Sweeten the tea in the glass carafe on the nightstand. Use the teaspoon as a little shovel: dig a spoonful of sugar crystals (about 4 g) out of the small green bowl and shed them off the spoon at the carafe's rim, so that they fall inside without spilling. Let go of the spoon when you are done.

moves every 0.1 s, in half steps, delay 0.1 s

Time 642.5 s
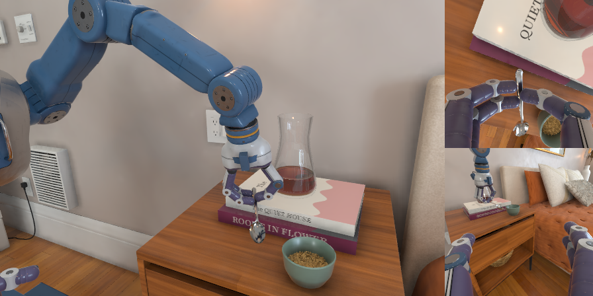C517 R438560306592513538538499408126t500425646i512574647m488574647e352477273 L508568381514597520598489482001t500510630i512490630m488494630e432474404

L531452496530502477500
L527454494528502476500
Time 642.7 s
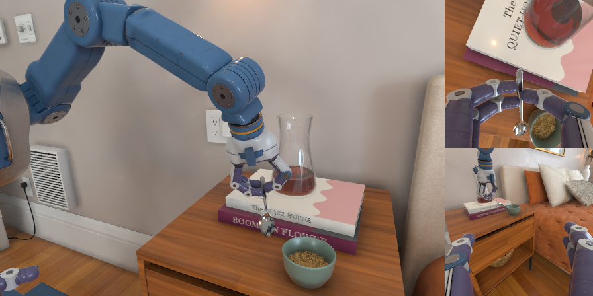C517 R438560305592513538538499408126t500425646i512574647m488574647e352477273 L514561381524591534596483478001t500510630i512491629m488494630e431476401

L526458492526500475500
L524460489528500474500
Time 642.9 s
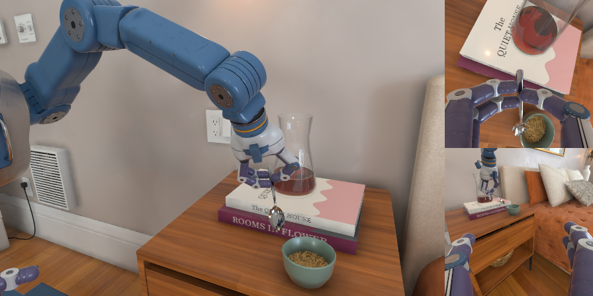C517 R438560305592513538538499408126t500425646i512574647m488574647e352477273 L518556381531585543594477476000t500510630i512491629m488494630e431478397

L518468483525500473500
L515478480523500473500
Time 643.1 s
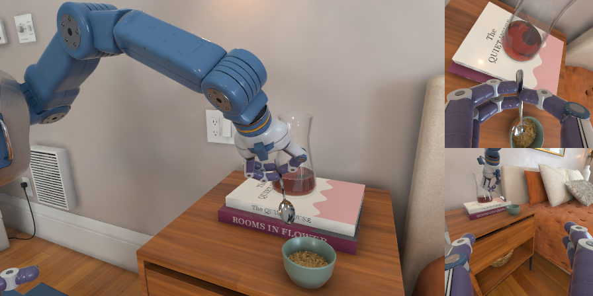C517 R438560306592513538538499408126t500425646i512574647m488574647e352477273 L521552380539577551592471473000t500510629i512491629m488494630e431482394

L507502486516500477500
L500524493509500484500
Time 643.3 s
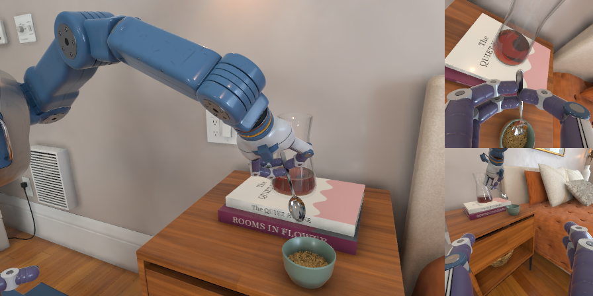C517 R438560305592513538538499408126t500425646i512574647m488574647e352477273 L524549377546568557589465471000t500510629i512491629m488494630e431486391

L496522498504502492500
hold
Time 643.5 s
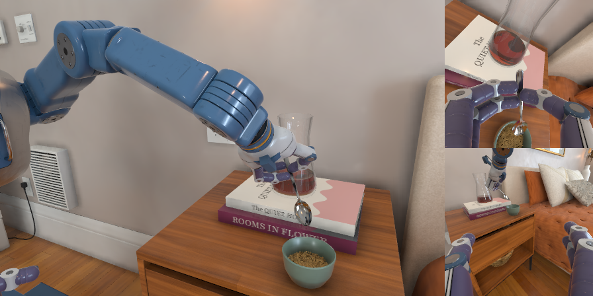C517 R438560305592513538538499408126t500425646i512574647m488574647e352477273 L525551376549563560587461470000t500510629i512491629m488494630e431490389

hold
hold
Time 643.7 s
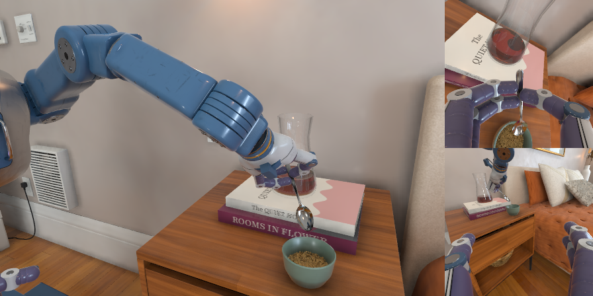C517 R438560305592513538538499408126t500425646i512574647m488574647e352477273 L525553375550562560586460469000t500510629i512491629m488494630e431491388

L492506503500502500500
L496518501502506503500
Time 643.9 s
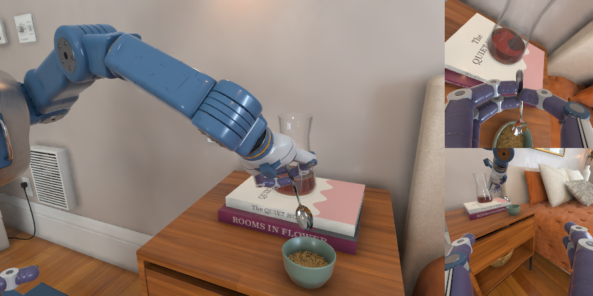C517 R438560306592513538538499408126t500425646i512574647m488574647e352477273 L525553375550562560586460469000t500510629i512491629m488494630e431491388

L496532498505506504500
L497538495505504504500
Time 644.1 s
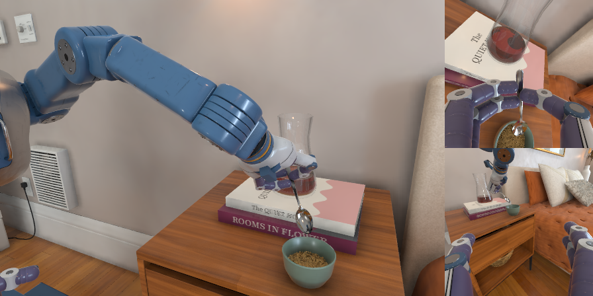C517 R438560305592513538538499408126t500425646i512574647m488574647e352477273 L525555375550562560586462467000t500510629i512491629m488494630e431492388

L495540496504502502500
L492538498
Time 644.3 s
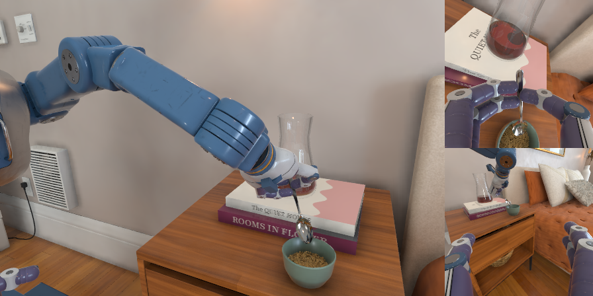C517 R438560305592513538538499408126t500425646i512574647m488574647e352477273 L526559374550562561586464465000t500510629i512491629m488494630e433497387

L491532501496500498500
L489526502491502497500
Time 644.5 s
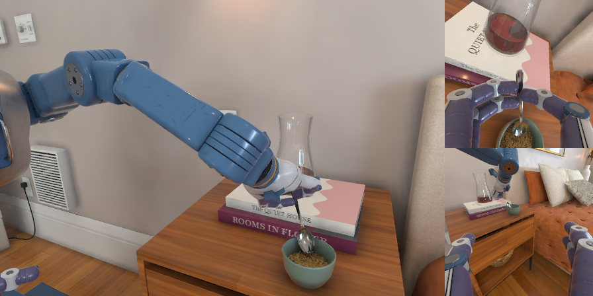C517 R438560305592513538538499408126t500425646i512574647m488574647e352477273 L527562373550561561587464465000t500510629i512491629m488494630e434503387

L488522503486500497500
L489522502480498499500
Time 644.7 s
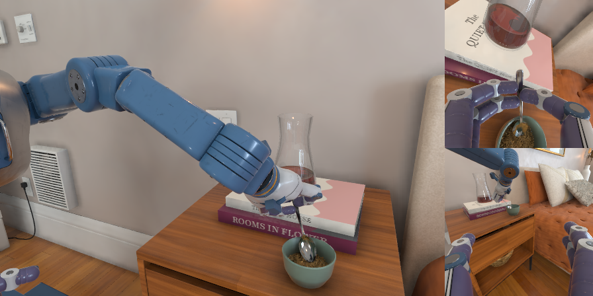C517 R438560305592513538538499408126t500425646i512574647m488574647e352477273 L527566372550562560587463466000t500510629i512491629m488494630e434503387

L489520502476494504500
L487518502474490508500
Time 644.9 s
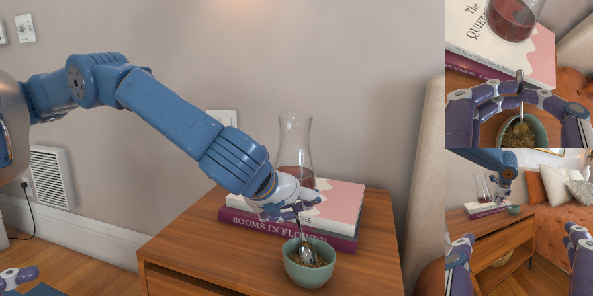C517 R438560305592513538538499408126t500425646i512574647m488574647e352477273 L527569372550565557586461469000t500510629i512491629m488495630e434502387

L484514498473488511500
L481510496473488511500
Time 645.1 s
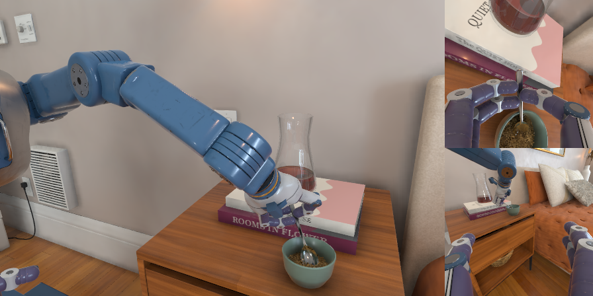C517 R438560305592513538538499408126t500425646i512574647m488574647e352477273 L526572371546573551589460477000t500510629i512491629m488495630e435502389

L479506497475488512500
L478504503475488512500
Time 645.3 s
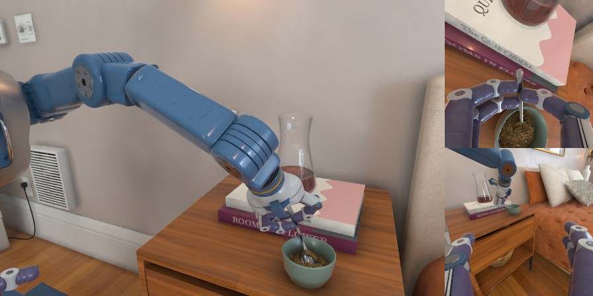C517 R438560305592513538538499408126t500425646i512574647m488574647e352477273 L526574370542578547591461483000t500510629i512491629m488495630e436502390

L478504507473488514500
L481500511474490515500
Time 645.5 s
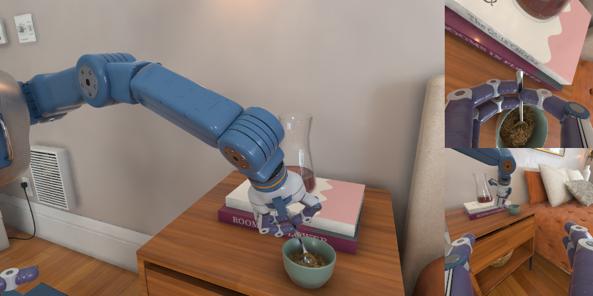C517 R438560305592513538538499408126t500425646i512574647m488574647e352477273 L525575368536583542593464491000t500510629i512491629m488495630e437502391

L483500511474492515500
L483502511474492515500
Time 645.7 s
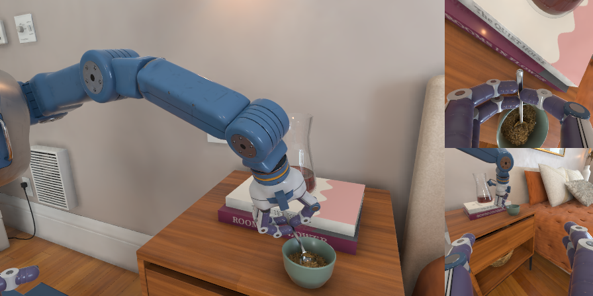C517 R438560305592513538538499408126t500425646i512574647m488574647e352477273 L524576368528590533595470500000t500510629i512491629m488495630e439501394

L485502513474492515500
L486504515473494514500
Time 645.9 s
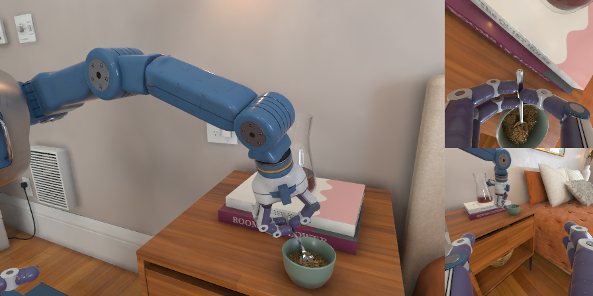C517 R438560305592513538538499408126t500425646i512574647m488574647e352477273 L523576368522594525597476506000t500510629i512491629m488495630e440500397

L485504513470494513500
L485502513472496512500
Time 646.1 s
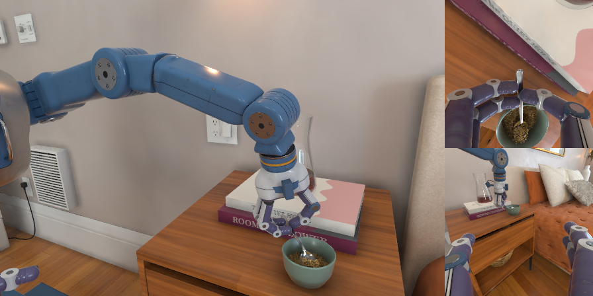C517 R438560305592513538538499408126t500425646i512574647m488574647e352477273 L523577369516597516598482510000t500510629i512491629m488495630e442499400

L489502512471496510500
L491504511470498509500
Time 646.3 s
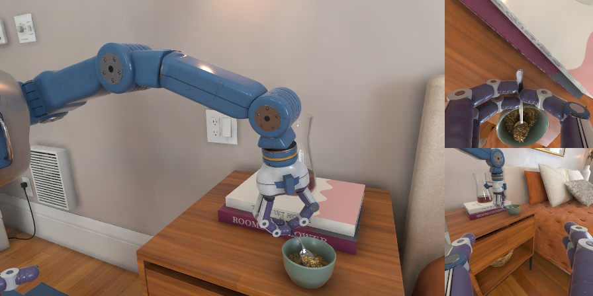C517 R438560306592513538538499408126t500425646i512574647m488574647e352477273 L523578369512599506598488514000t500510629i512491629m488495630e443498403

L492502513468500503500
L495498513469500497500
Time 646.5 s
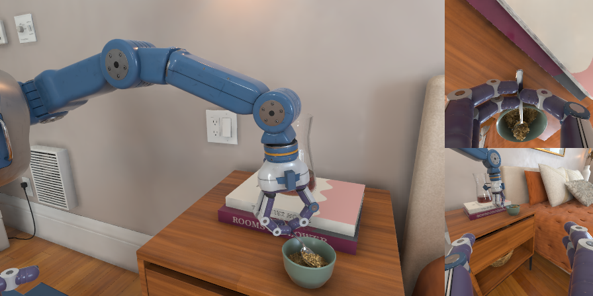C517 R438560305592513538538499408126t500425646i512574647m488574647e352477273 L523578369508600495599493516000t500510629i512491629m488495630e444496407

L496492515475500495500
L495492513482500495500
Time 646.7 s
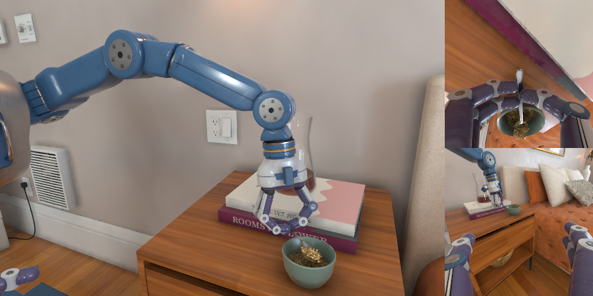C517 R438560306592513538538499408126t500425646i512574647m488574647e352477273 L523579370509598483598494516000t500510629i512491629m488495630e444491411

L494494509491500497500
hold
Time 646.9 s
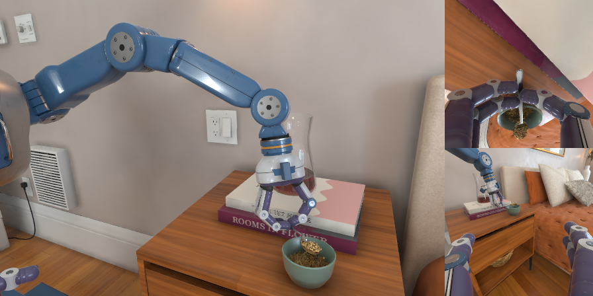C517 R438560306592513538538499408126t500425646i512574647m488574647e352477273 L523578371510597478598493517000t500510629i512491629m488495630e444488414

L495498503
hold
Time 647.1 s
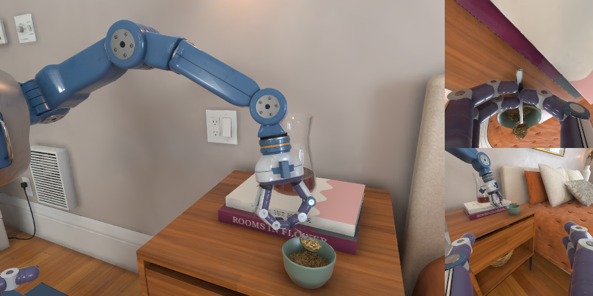C517 R438560306592513538538499408126t500425646i512574647m488574647e352477273 L523578371511596475598493517000t500510629i512491629m488495630e444487415

hold
hold
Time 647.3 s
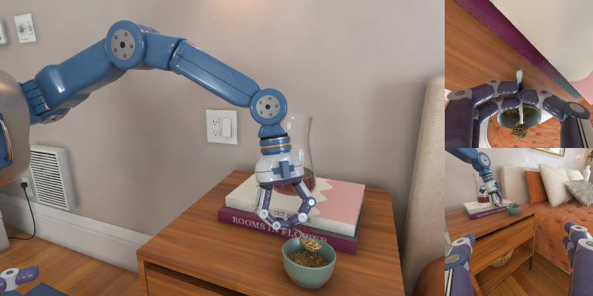C517 R438560305592513538538499408126t500425646i512574647m488574647e352477273 L523578371511596475598493517000t500510629i512491629m488495630e444487415

hold
L494486502501496497500
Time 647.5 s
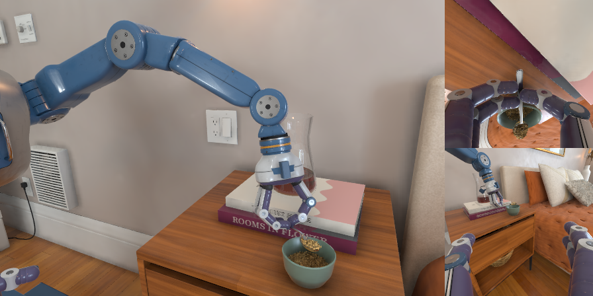C517 R438560305592513538538499408126t500425646i512574647m488574647e352477273 L523578371511596475598493517000t500510629i512491629m488495630e444487415

L492470503501492494500
L492448506503486493500
